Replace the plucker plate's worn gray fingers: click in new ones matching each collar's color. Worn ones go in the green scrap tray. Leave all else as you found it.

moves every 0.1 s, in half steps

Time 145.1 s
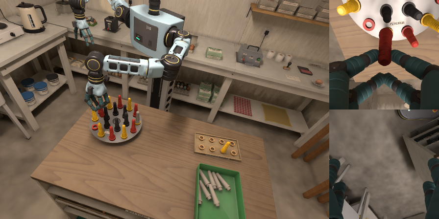C544 R385643537500600500576500435112t519434631i519566631m481566631r481434631e408573609 L441654397494599484594500465009t518514629i519488630m481495628r481505628e519605420

L415588509499506501500
L445590506
L472578501
L492554500
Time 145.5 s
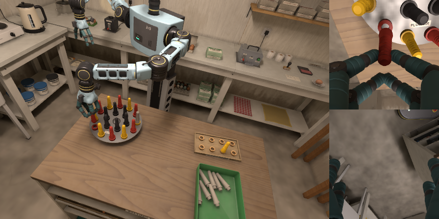C544 R385643537500600500576500435112t519434631i519566631m481566631r481434631e408573609 L428669398494599484593500463010t518514629i519488630m481495628r481505628e507611425

L501530499
L504512498
hold
hold
hold
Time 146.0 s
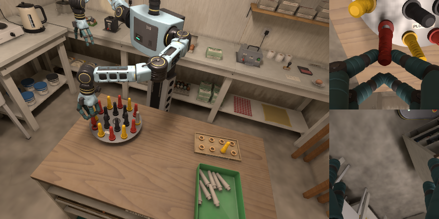C544 R385643537500600500576500435112t519434631i519566631m481566631r481434631e408573609 L428672398494598484593500463010t518514629i519488630m481495628r481505628e506613426

hold
hold
L507498498
hold
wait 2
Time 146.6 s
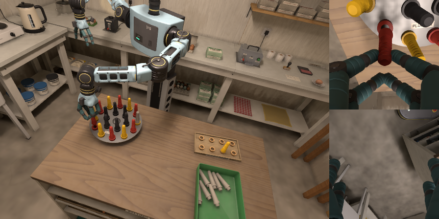C544 R385643537500600500576500435112t519434631i519566631m481566631r481434631e408573609 L429672398493598484593500463010t518514629i519488630m481495628r481505628e507613425

hold
L503508503
L502516504i500536474
L502526504
L501528501
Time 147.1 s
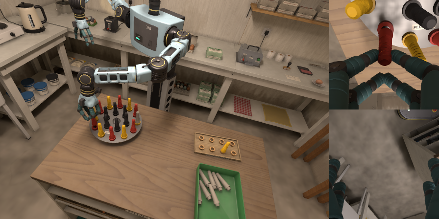C544 R385643537500600500576500435112t519434631i519566631m481566631r481434631e408573609 L428673398493598484593500463010t518514629i519488630m481495628r481505628e506614426

L503528500
L503522500
L504514501
hold
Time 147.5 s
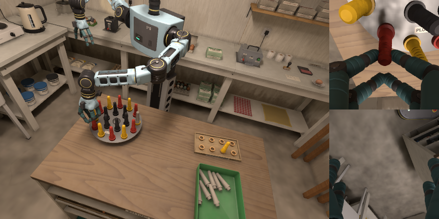C544 R385643537500600500576500435112t519434631i519566631m481566631r481434631e408573609 L428678398494598484593500463010t518514629i519488630m481495628r481505628e506615426

hold
hold
hold
L504508498t500469481i500545458m500540461r500460461
L504516496t500467478i500547453m500542456r500458457
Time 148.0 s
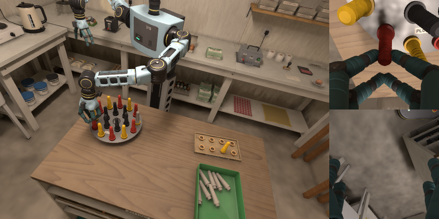C544 R385643537500600500576500435112t519434631i519566631m481566631r481434631e408573609 L428678398493598484593500463010t518514629i519488630m481495628r481505628e506616426

L505524494i500547452m500542455r500458456
L504528496
L503534494
L501540493t500466476i500546455
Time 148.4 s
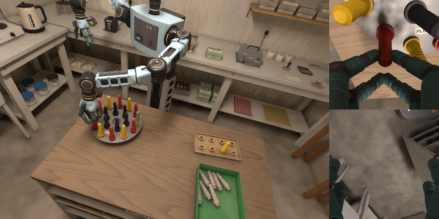C544 R385643538500600500576500435112t519434631i519566631m481566631r481434631e407573609 L429680398493598484593501463009t518514629i519489629m481496628r481504628e505617427

L503538494
L503536494
L503524497
L503512497
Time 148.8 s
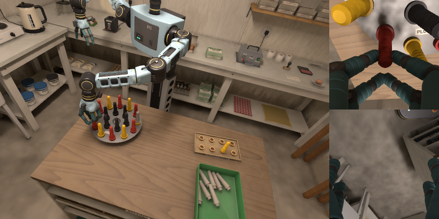C544 R386643538500600500576500435112t519434631i519566631m481566631r481434631e407573609 L429680398493599485593501463009t518514628i519488628m481496628r481504628e505617427

L503504500
L503498500t501473485i500539471m500536469r500464469
L504496501t500490496i500515493m500514492r500486492
L504498501t500501500i500499500m500499500r500501500
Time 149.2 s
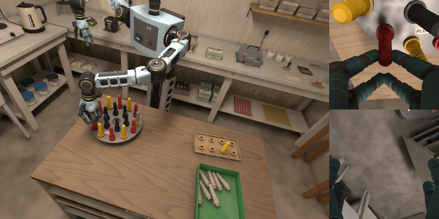C544 R385643537500600500576500435112t519434631i519566631m481566631r481434631e407573609 L429680398494599485593500463010t519514628i519488629m481495628r481505628e506616426

Lt499503500i500497500m500497500r500503500
Lt500503500i500497500m500497500r500503500
Lt500502500
hold
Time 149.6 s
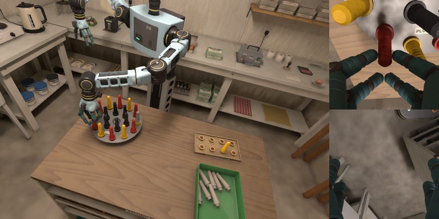C544 R385643537500600500576500435112t519434631i519566631m481566631r481434631e408573609 L429680398494598484593500463018t518518629i519484629m481492629r481509628e506616426

Li500499500m500491501r500509501
Lt500501502i500497501m500489502r500511502
Lt500502502i500496502m500490502r500510502
Lt500502501m500493501r500506501
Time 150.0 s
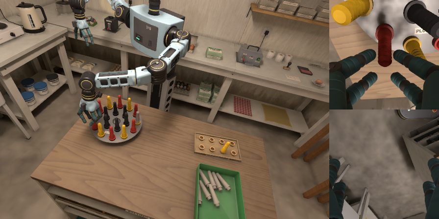C544 R385643537500600500576500435112t519434631i519566631m481566631r481434631e408573609 L429680398493598484593500463022t518520630i519481630m481482630r481518630e506616426

Lt500502501i500497501r500504501
hold
hold
L504472501
L511446502
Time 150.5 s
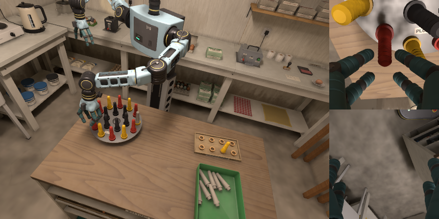C544 R385643537500600500576500435112t519434631i519566631m481566631r481434631e408573609 L429679398493598484593500463026t518521631i519479631m481479631r481521631e506616426

L540432510503498500500
L574434520504496498500
L609450527508492497500e606478462
L627466531511490497500e621484467
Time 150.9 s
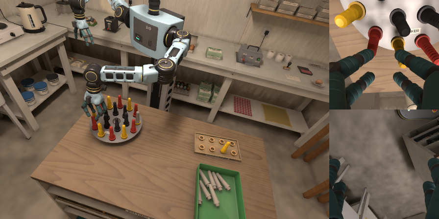C544 R385643537500600500576500435112t519434631i519566631m481566631r481434631e408573609 L438669400494599485594500465026t518521631i519479631m481479631r481521631e517612421

L637482532514488497500e621490476
L639492536515486495500e624494487
L640500538517486494500
L639506536517486494500
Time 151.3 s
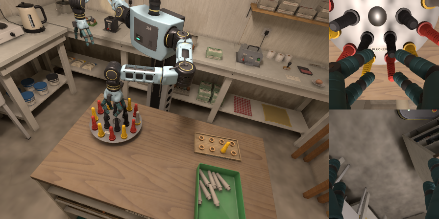C544 R385643537500600500576500435112t519434631i519566631m481566631r481434631e408573609 L460666405496600492596501471026t518521631i519479631m481479631r481521631e538610418

L631512535514488494500
L620516533513490495500
L597518528
L571516520507496496500
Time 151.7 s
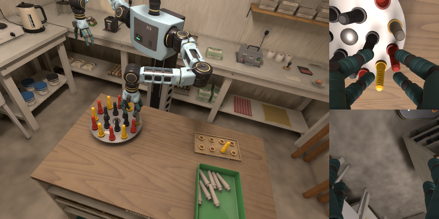C544 R385643537500600500576500435112t519434631i519566631m481566631r481434631e408573609 L480668410498600498597501477026t518521631i519479631m481479631r481521631e557610420

L543512513
L521506506503498497500
hold
hold
